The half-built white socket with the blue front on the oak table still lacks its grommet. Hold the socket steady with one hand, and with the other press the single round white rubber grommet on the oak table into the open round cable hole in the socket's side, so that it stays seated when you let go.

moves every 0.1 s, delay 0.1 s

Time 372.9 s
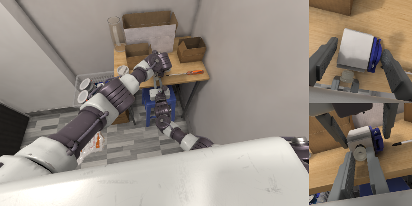C561 R504661385487500599599500513021e548635269 L505663397492584553599500514079e470591305

hold
R499499499 L498500498
hold
L499499497500500500460
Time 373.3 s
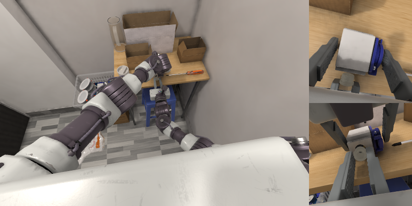C561 R504661385487500599599500513021e548635269 L505664397492584553599500514079e472590305

L499498498501500500460
L499498498501500500460
L499498498500500500460
L499499498500500500460
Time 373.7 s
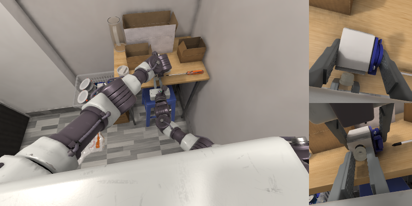C561 R504661385487500599599500513021e548635269 L505664397492584554599500514065e471591305

L499499498500500500460
L499499498500500500460
hold
hold
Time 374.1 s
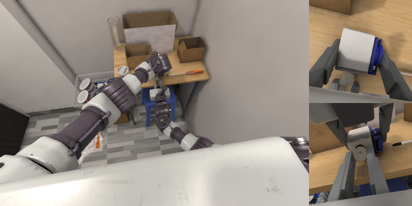C561 R504661385487500599599500513021e548635269 L505664397492584554599500513065e472590305

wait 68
R500499500500501500500
R499500502
R499499502
R499499502
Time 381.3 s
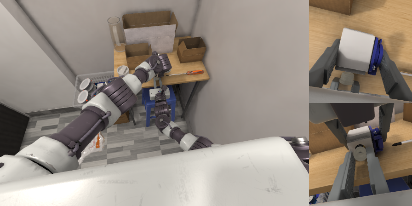C561 R504662386488500599599500512021e547635270 L505664397492584554599500513065e472590305

R499499503
R499499505
R499499506
R499499506
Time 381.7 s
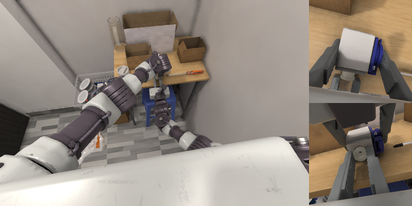C561 R504662388488500599599500512021e546634272 L505664397492584554599500513065e472590305

R498499506
R498499506
R499499505
R499499503
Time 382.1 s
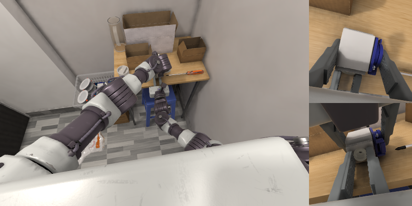C561 R503662390487500599599500513021e545633273 L505664398493584554599500513065e472590305

hold
hold
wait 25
R500499501500500499510
R500499501500500499509
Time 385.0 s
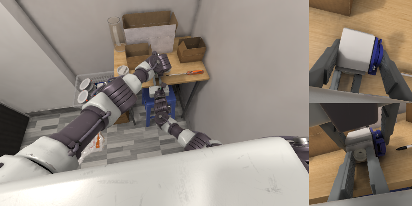C561 R503662390487500599599500513023e545633274 L505664398493584554599500513065e472590305

R500499501
hold
hold
R499499498
R499499494 L500499496500500500514
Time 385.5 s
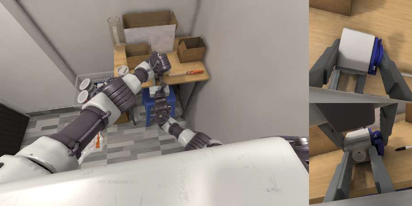C561 R504662390487500599599500513030e545633274 L505664398493584554599500513065e472590305

R500498485
R502498477500500500506
R503496470
R504495468500501500513
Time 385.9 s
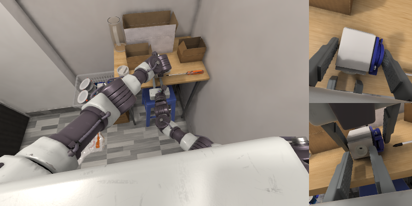C561 R504661383487501599599500513036e549635267 L505664397493584554599500513079e471591305

R503494468
R503494472500500500507 L499497498500500499507
R503495479 L499494497
R502496486 L499488496500500500512
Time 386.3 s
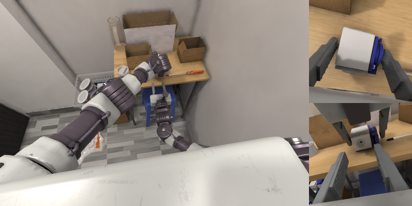C561 R506659373487501599599500513050e554637259 L505664397493584554599500513086e470591305

R500497492 L500478495500500500500
L500468493500500500505
L500460491
L500456489
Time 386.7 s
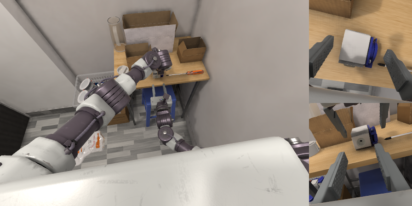C561 R506659371487501599599500513050e555637257 L506653395493584554599500513095e464593305

L501457488
L500460487
L501469489
L500479492
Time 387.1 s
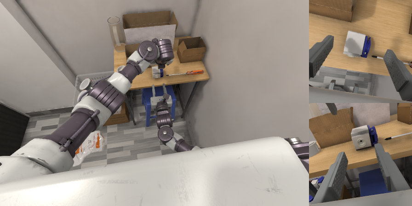C561 R506659371487501599599500513050e555637257 L506640391493584554599500513095e461594305

L501489496
L500495498
hold
hold
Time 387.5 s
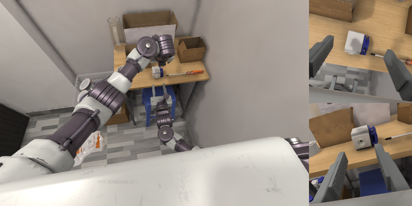C561 R506659371487501599599500513050e555637258 L506636390493584554599500513095e462594305

hold
hold
hold
hold
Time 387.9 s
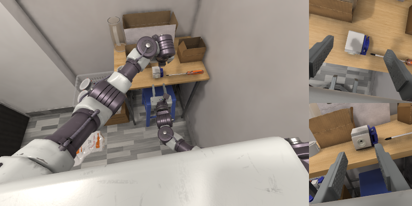C561 R506659371487501599599500513050e555637258 L506636390493584554599500513095e462594305

hold
hold
hold
hold
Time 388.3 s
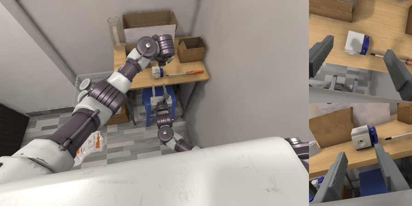C561 R506659371487501599599500513050e555637258 L506636390493584554599500513095e462594305

done
